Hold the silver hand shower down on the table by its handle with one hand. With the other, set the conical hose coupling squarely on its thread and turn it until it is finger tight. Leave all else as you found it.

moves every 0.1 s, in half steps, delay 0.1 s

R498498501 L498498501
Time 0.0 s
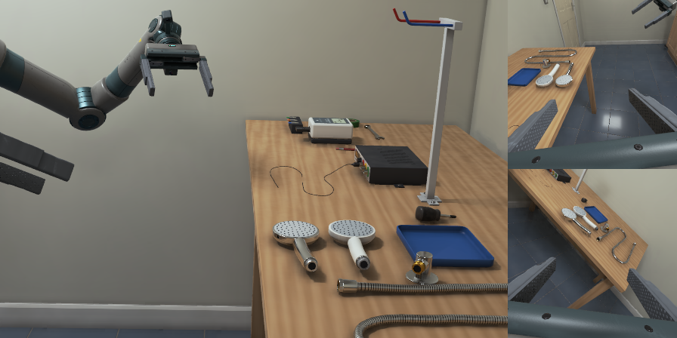C517 R433573477582546533553459425128e322605448 L460571642526543414405497469128e383600720

R498502501 L498502501
R498512501e502514499 L498514501e502516499
R496530501e502532499 L496530501e500532500
R496548501e500550500 L496548501e500550500
R498562501e498562505 L498564501e497562499
R498566501e496564506 L498568501e496564499
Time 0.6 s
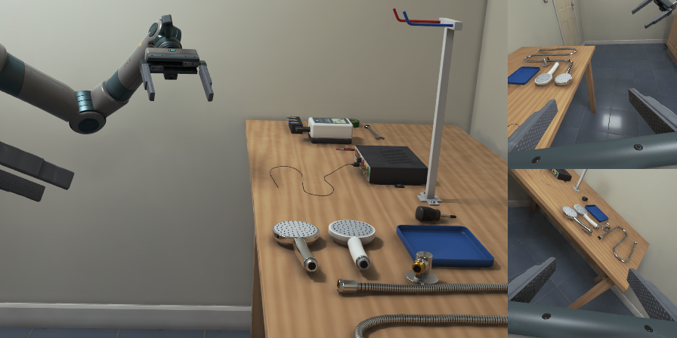C517 R433576477582546533553459425128e321609449 L460575642526543414405496469128e383603720

R498564501e498562505 L498564501e497562499
R496558501e501558502 L498558501e499560498
R496556501e502556499 L496554501e502558499
R498556501e502558499 L498556501e502558499
R498556501e502558499 L498556501e500558500
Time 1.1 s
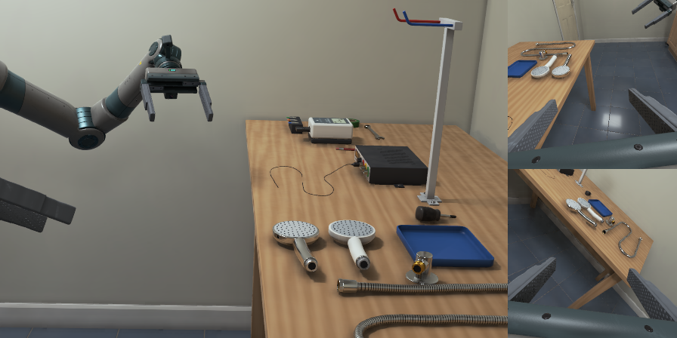C517 R433589477582546533553459425128e321621450 L460587642526543414405496469128e382615720

R498554501e501556497 L499554503e502556499
R498554501e501556497 L499554503e502558499
R498548501e504552494 L497550503e504554501
R499536503e507542491 L496538501e506546500
Re507526491
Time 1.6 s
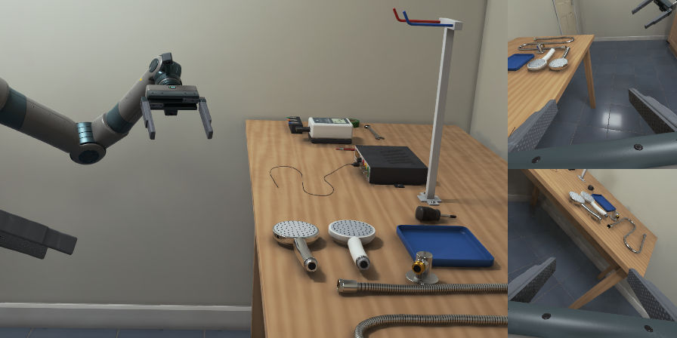C517 R433600477582546533553459425128e321632449 L460598642526543414405496469128e382626720

hold
R496502501
L498500501
hold
hold
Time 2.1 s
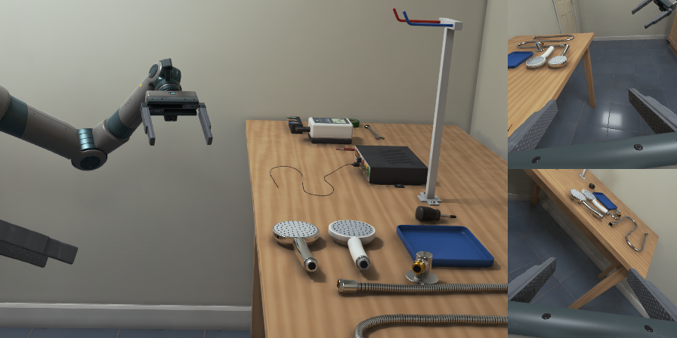C517 R433602477582546533553459425128e322635448 L460601642526543414405496469128e383629720

hold
R498498501e514510504
Re532526512
Re549540519
Re561544523
Re566544525
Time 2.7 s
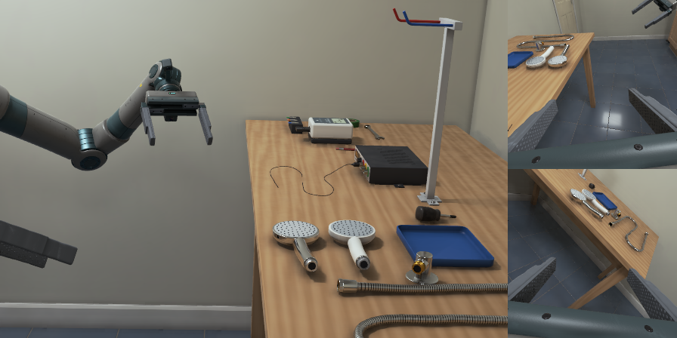C517 R433602477582546533553459425128e325638450 L460601642526543414405496469128e383629720

Re569544526
Re571540528
Re574538529
Re577534530
Re577532532
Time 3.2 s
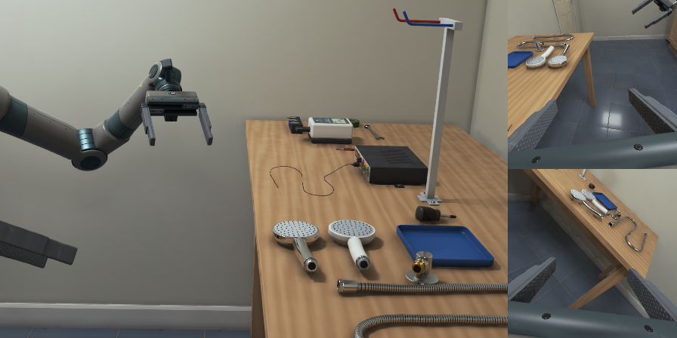C517 R433602477582546533553459425128e338646455 L460601642526543414405496469128e383630720

Re577528532
R498498501500500500460e579524531 L498500501500500500460
R510498505499502503460e559510515 L505500490499500498460
R531502510501506508460e528486488 L515502471501498497460
R562504520501512515468e503454454 L533504444502498495468
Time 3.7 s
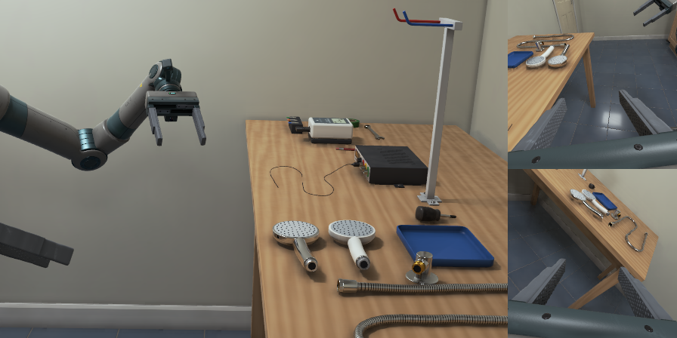C517 R433603477582546533552459425088e352652461 L460601642526543414405497469088e383630720

R593508528503518520500e516430437 L550506414506496494500
R616510535504522524500 L562508395506496494500
R629514539506524528500e584412443 L571510383508494493500
R634512542504524528500e603404450 L574510380507494491500
R634512542504524528500 L573510378507494491500
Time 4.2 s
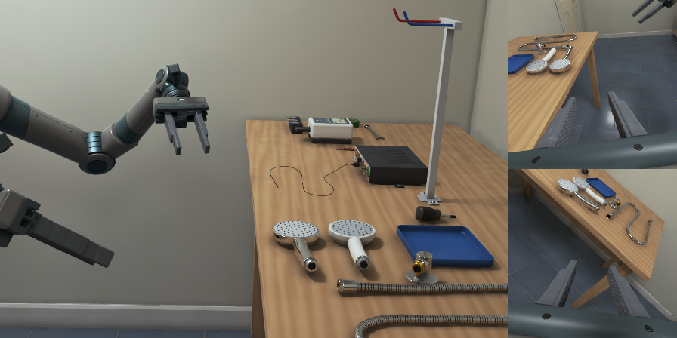C517 R450604482579556526549468419056e358640451 L469603626529545415405501468056e393629710

R629510541503524527500 L570508382507494489500
R622510537505524526500 L566510387507494491500
R614508534504522524500e605396486 L562508395507494491500
R607506532504522522500e606406500 L560508400506494492500
R604506531504520522500e612430522 L559506405506494492500
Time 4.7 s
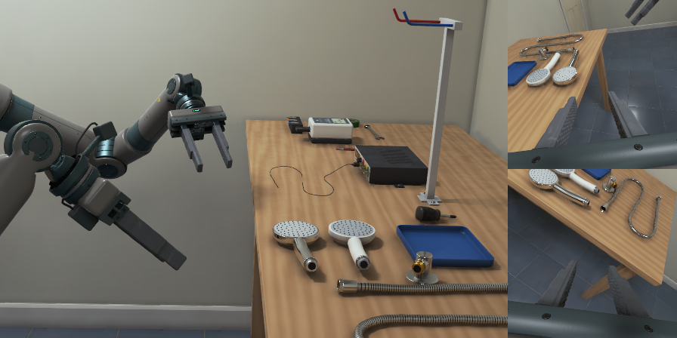C517 R475607489569570516542479412056e379619444 L483605604534547419407507465056e405627694

R606506530504520522500e624456549 L559508403506494492500
R609508533504522522500e636480577 L562508399506494492500
R618508539504522524500e643476591 L566508394506494492500
R624508545503522527500e641462596 L568510387507494491500
R629506547504524528500e636444600 L571508383507494491500
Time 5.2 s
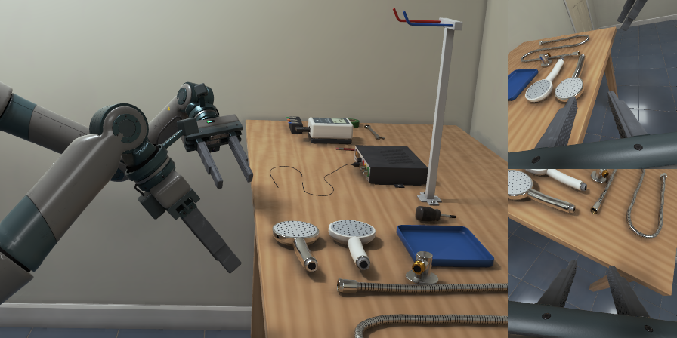C517 R496610495559580509532487406056e402609452 L495607584539548422408513462056e413623678

R629504547504524528500e629432605 L572508381507494491500
R629504547503524527500 L572508381507492491500
R629504545503524527500 L572510381507492491500
R622504544502524525500 L568510387507492491500
R610502541502522523500 L562508399507494491500
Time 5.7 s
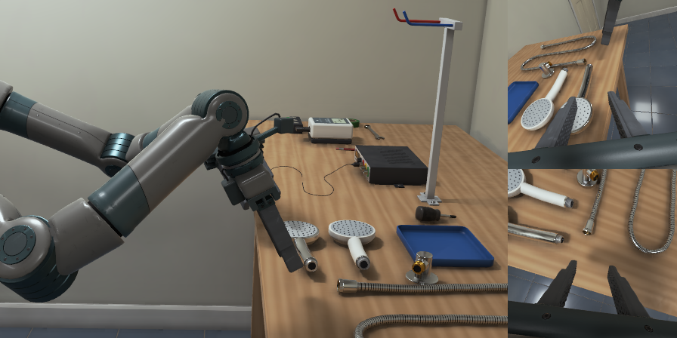C517 R521612503543590504518496402056e427598473 L509609561544550425410520460056e420615658

R596502538502518518500 L553506411506494492500
R584500534502516516500 L546504422506496492500
R571500528501514515500 L538504433504496492500
R560500525500512513500 L533502444504496494500
R541500519499510509500 L525502462
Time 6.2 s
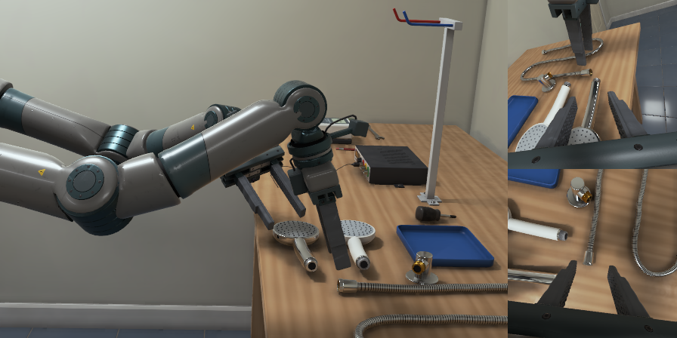C517 R541613509529596502507500400056e443581497 L520611543548551429413526459056e423605640

R522498513 L513498478
hold
L499498496
R497498503499500498500
hold
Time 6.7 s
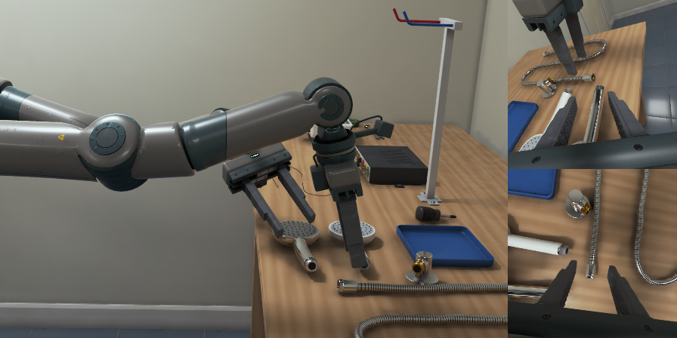C517 R547614511525597501502500400056e447570510 L524611538550551430413527458056e424601634

hold
hold
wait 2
R491496503 L495494504
R489494504
hold
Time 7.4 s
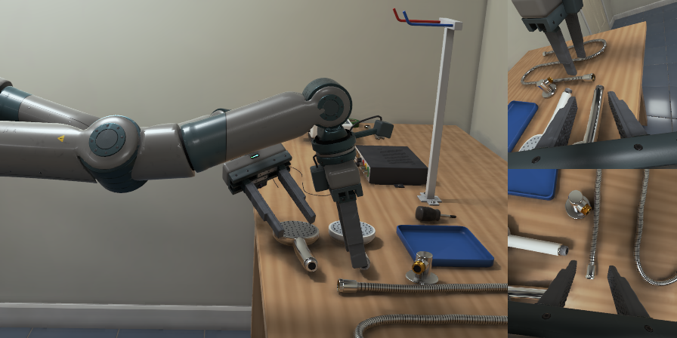C517 R547614511525597501503500400056e447571510 L524611538550551430414527458056e424601634

hold
hold
hold
R496508501500500500488 L502506495500500500492
R496524501500498500500 L508516487
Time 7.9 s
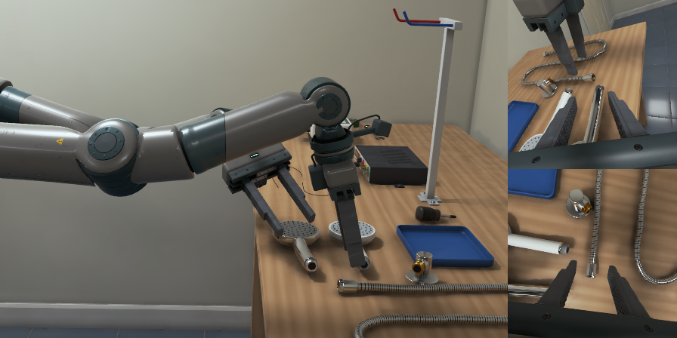C517 R546613511525597501502500400056e447572508 L524611538550551430414527458055e424601634

R499544503 L516532473500498500500
R500560500500496500500 L524544466
R499562503 L524550466
R498556501 L518550474499498498500
R496542501499498498500 L509540484
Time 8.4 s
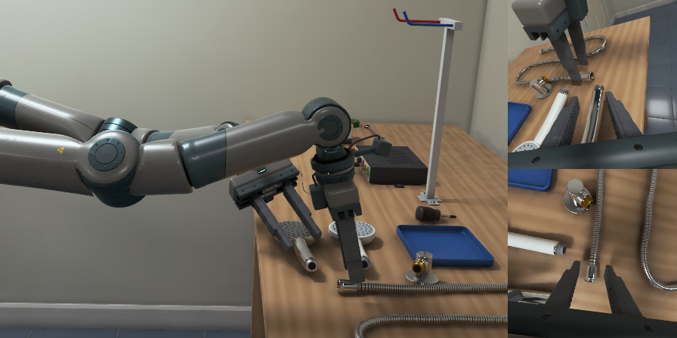C517 R547623511525597501504500400044e447576508 L528619533550551430414527457048e423599627

R494530502 L502530495499498498487
R494518502 L497520499
L496514501
hold
hold
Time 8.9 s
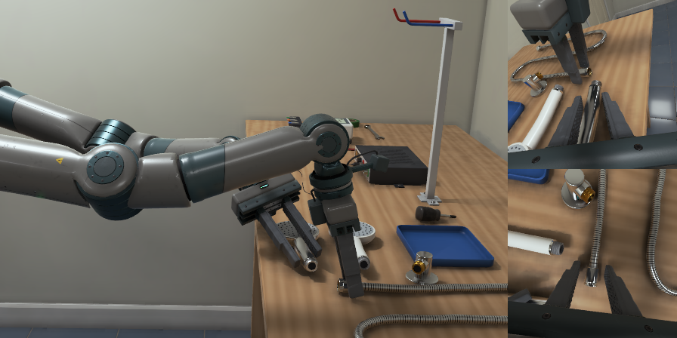C517 R547628511526597501505500400044e446581506 L529624531551550431414528457035e422599623

hold
L495498504500500500495
hold
hold
hold
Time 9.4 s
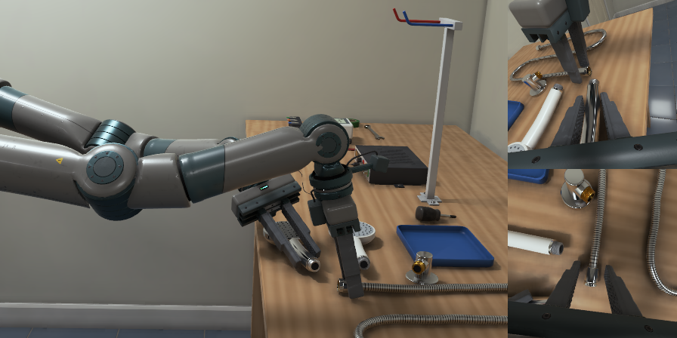C517 R547628511526597501505500400044e446581506 L529625531551550431414528457030e422599623

R496496501500500500460 L494496502500500500470
R496496501500500500460
R496496501500500500465 L496496501
hold
hold
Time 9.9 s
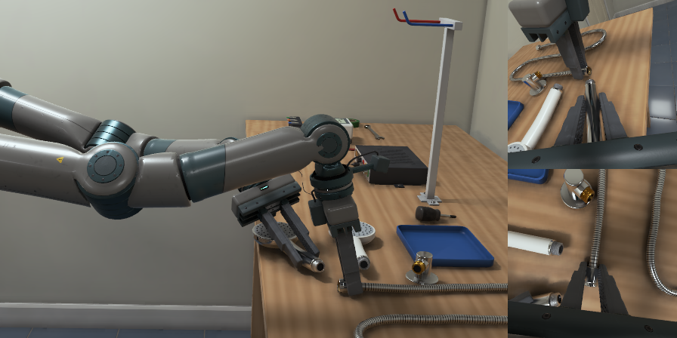C517 R547628511525597501505500400021e446581507 L529625531551550431414528457025e421599623

hold
R494498502
hold
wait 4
L492496503
hold
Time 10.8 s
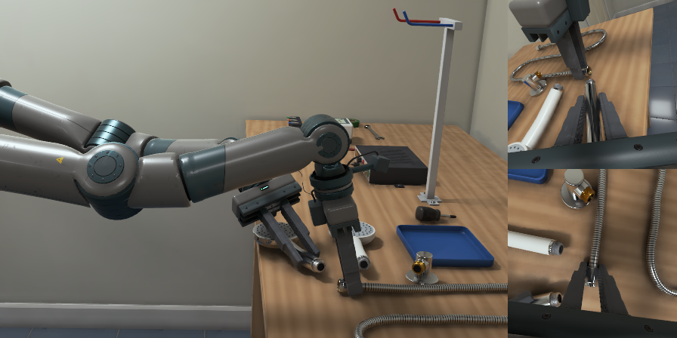C517 R547628511525597501505500400021e446581507 L529625531551550431414528457025e421599622

hold
L493496505
hold
hold
hold
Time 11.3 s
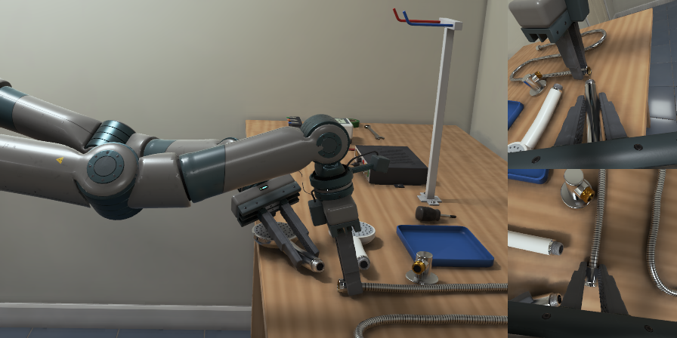C517 R547628511525597501505500400021e446581507 L529625531551550430414528457025e421600623

hold
R492486503499504498500 L489496506500504500500
R491474503501510497500 L485496512500510500500
R485460505502522495500 L479496518500516500500
R475456507503534490500 L473496525500522500500
R463464509504550488500 L468496528500526500500
R451476507507562483500 L466496529500530500500
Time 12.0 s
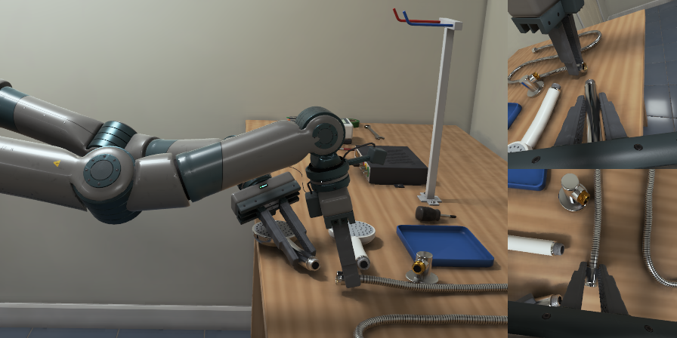C517 R546624512528596499496501400021e445583503 L527625533547550427412528462025e422601626

R444484509508570482500e470552439 L466496531500530500500
R439490507508574480500e469540437 L466496531500530500500
R437492508508576480500e474522444 L469496526500526500500
R437494508508578480500e476510451 L474496522500520500500
R437494508508578482500e481492458 L480496516501514502500
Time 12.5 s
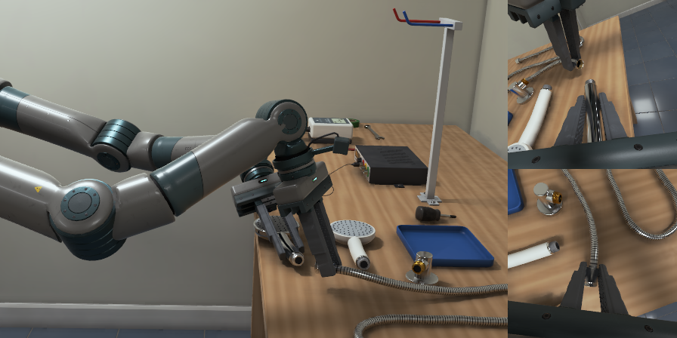C517 R536621513537592488454507412021e439592491 L522625538532550420406528479025e423600630

R437496508508578482500e484476461 L487498511
R437494508508578482500e488464466 L492498507
R437496508508578480500e492456473
R447498512508576480500e504456494
R463502515507574483500e514456514
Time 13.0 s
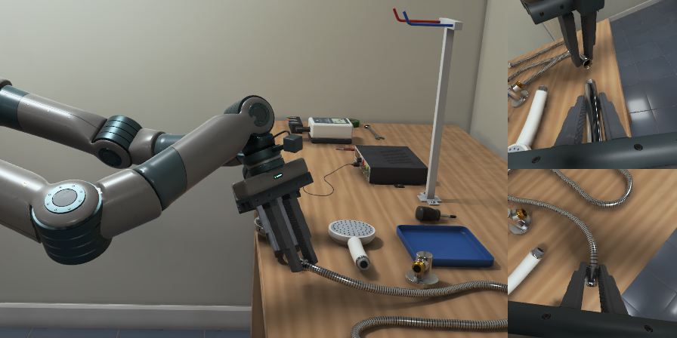C517 R525620514539588473418520446021e435588482 L520625540527550418405527485025e424598630

R486508526507562485500e523464534
R505510532504550488500e528468548
R509510531504532492500e524478543
R506506523e515488529
R501502515e509500518
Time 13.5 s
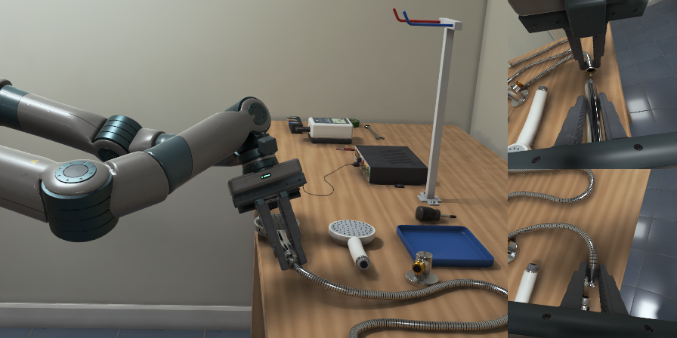C517 R522622518534586462406529482021e439581487 L520625540527550418405527485025e424598630

Re503506509
hold
hold
hold
hold
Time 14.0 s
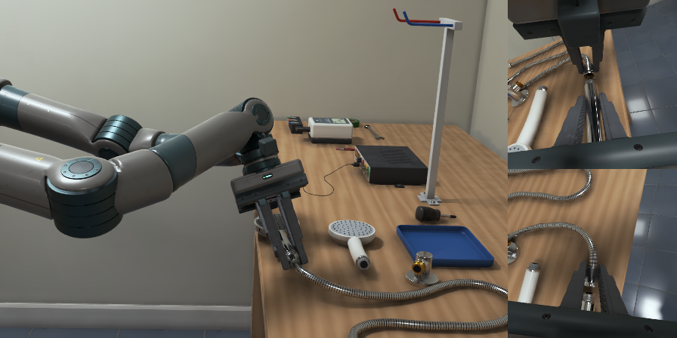C517 R522623520534586462406530485021e439581488 L520625540527550418405527485025e424598630

hold
hold
R499496503
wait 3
R498500507502500499500
R496502514506500500500
R495504517
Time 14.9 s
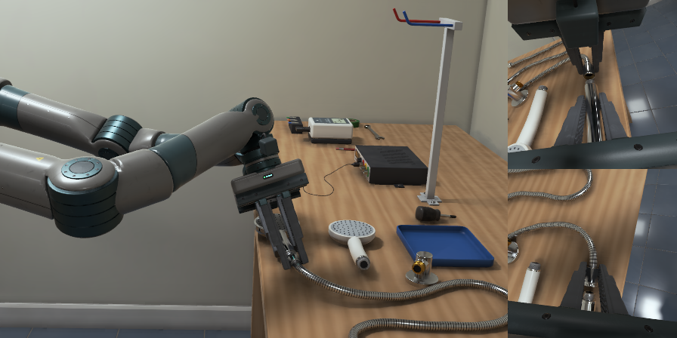C517 R523623520534586462406530485021e439581488 L520625540527550418405527485025e424598630

R495502517504500501500
R496500514
R498498511
R497498510
R496498508500500500500
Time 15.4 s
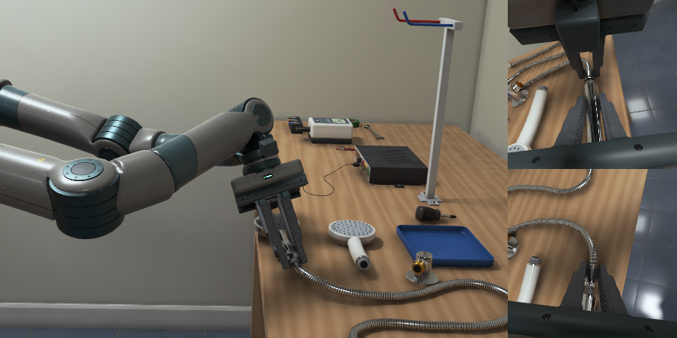C517 R522624523534587464406530485021e440582489 L520625540527550418405527485025e424598630

R496498508
R496498508
R497498510
R495498510
R495498510
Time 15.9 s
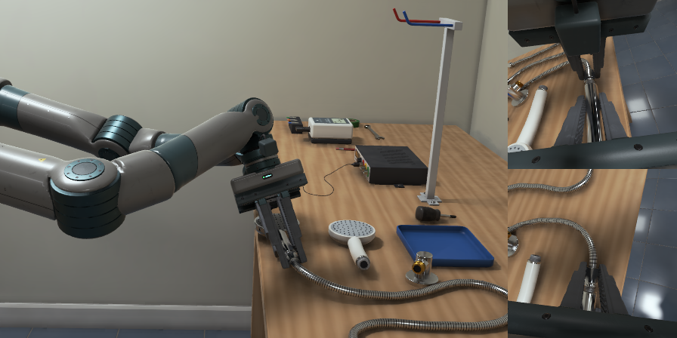C517 R522624524534587464406530485021e440582490 L520625540527551418405527485025e424598630

hold
hold
hold
R496498508500500511500
R496498508497502522500
R496498508496504536500e529460568
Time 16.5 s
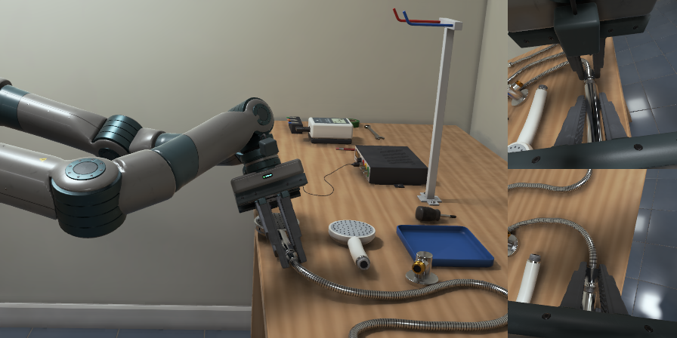C517 R522624524532588464405528486021e440582490 L520625541527551418405527485025e424598631

R496498508495506546500e537438591 L495496498499500498500
R495498504493506551500
R496496501494506553500
R496494499493506547500
R493494498494506538500
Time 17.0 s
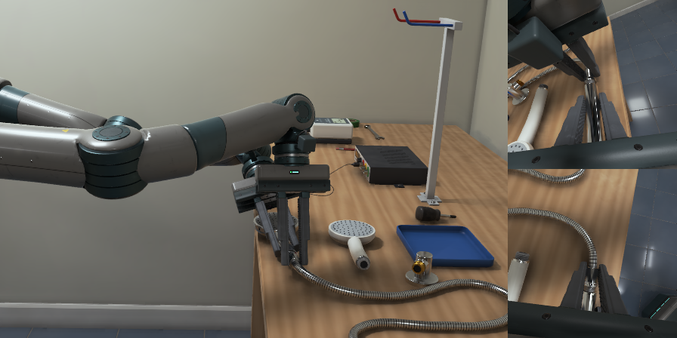C517 R522624524502591460401497488021e446573507 L520625541528551419405527485025e424599631

R492494496496504525500 L493496498
R492494494
R494494496500502506500
hold
hold
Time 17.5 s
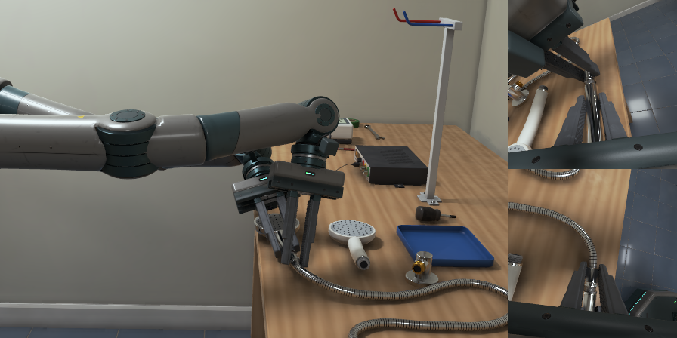C517 R522624523488590458402483491021e449570523 L520625540528550418405527485025e424599630

hold
hold
R496496499
hold
R494496502 L493498505
R495496504499500498512
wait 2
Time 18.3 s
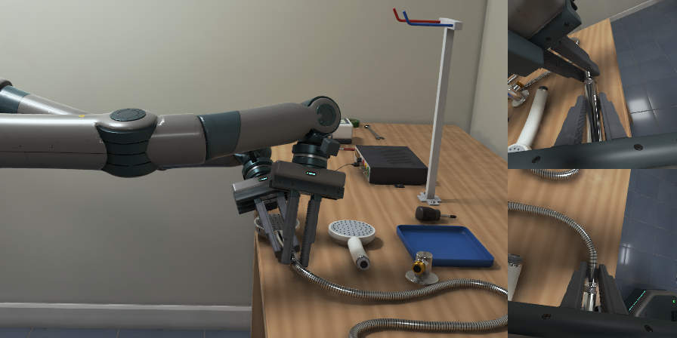C517 R522624523487590458402482491032e449570524 L520625540528550418405527485025e424599630

R495498504
hold
R496498501501496491500
R496498501501494478500e493502428
R496496499500492470500
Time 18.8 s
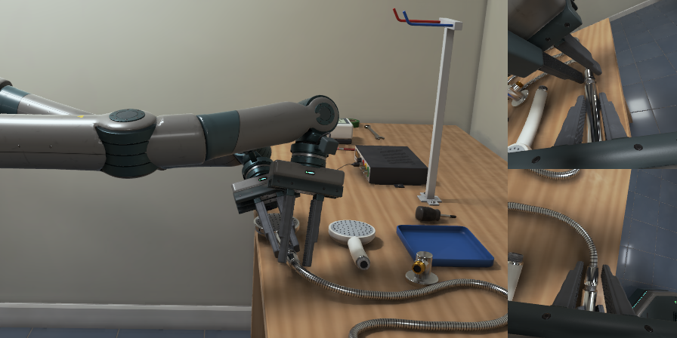C517 R522624524490590458402484490033e449570523 L520625540527550418405527485025e424599630

R495496498501492461500e477496387
R496498501504492452500
R498498501508490444500
R499498503511490437500
R501498502512488426500
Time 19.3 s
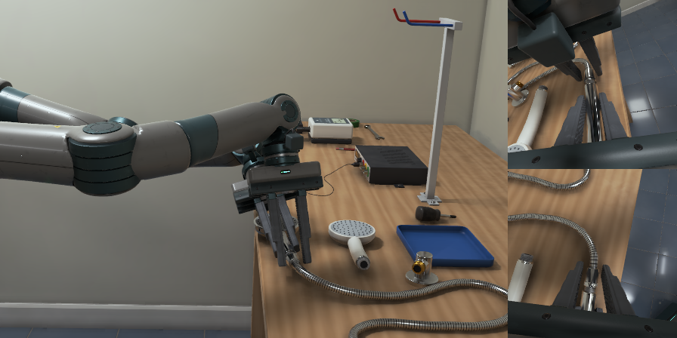C517 R522624523519589459402514484033e444570500 L520625540528550418405527485025e424599631

R501496504514486414500
R502494506515484412500
R503492508515484416500
R501490508513486434500
R501490508508490457500
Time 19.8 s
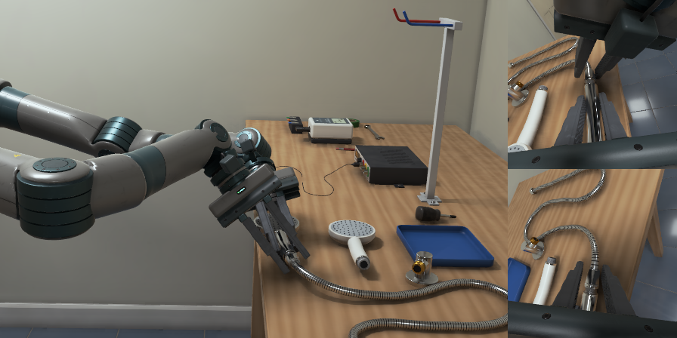C517 R524624523566568469425563480033e432578475 L520625540528551418405527485025e424599631

R500492506502496489467
R499496504497502520500
R501494502492508550500
R499496503490514574500
R496498501488516585500
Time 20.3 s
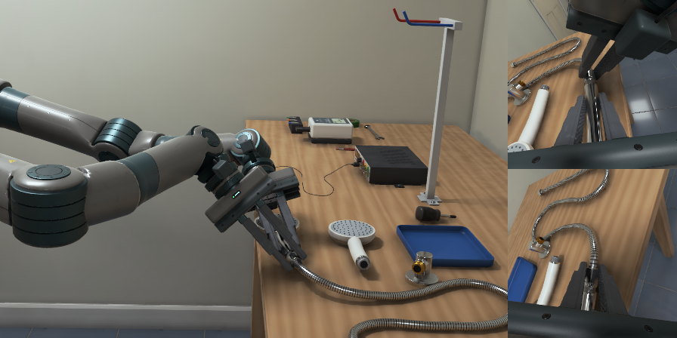C517 R524624524565570469424561479021e431579473 L521625540529549418405528483025e424600631

R494498502490516584500
R492498503490514578500
R490496501491512571500
R490496501493512564500
R490494501492510556500
